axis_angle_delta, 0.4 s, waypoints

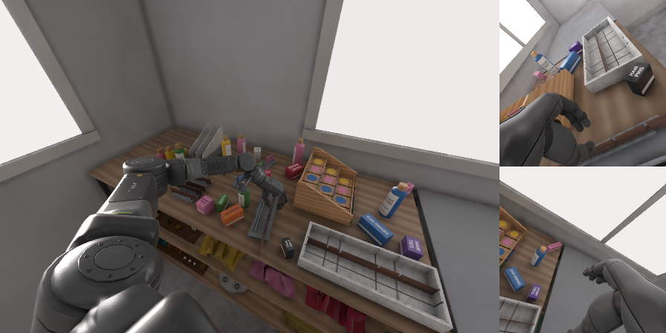R 572 -163 448, 0 0 -100, 100 0 0, 96, tips 15 -12 123, 21 106 124, 4 106 125, -13 107 122, -28 104 102. L 495 325 76, 6 -8 -100, -50 86 -10, 21, tips 15 -29 125, 23 -65 126, 6 -65 126, -10 -40 66, -22 -39 60. Base. Head 42 36. Camera 65 60 642, 59 54 -60, 67 -74 -1

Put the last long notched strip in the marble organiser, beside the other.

right position: 0.0 -0.1 0.0; rotation: -0.65 0.76 -0.09 0.1
left position: -0.2 1.6 0.0; rotation: -0.11 0.08 -0.99 5.5; gripper: 2.1; thumb: -0.1 0.1 -0.1; index: 0.0 0.0 0.0; middle: 0.0 0.0 -0.1; ring: 0.0 -0.1 -0.1; little: 0.0 0.0 0.0
base: 0.0 0.0 0.0
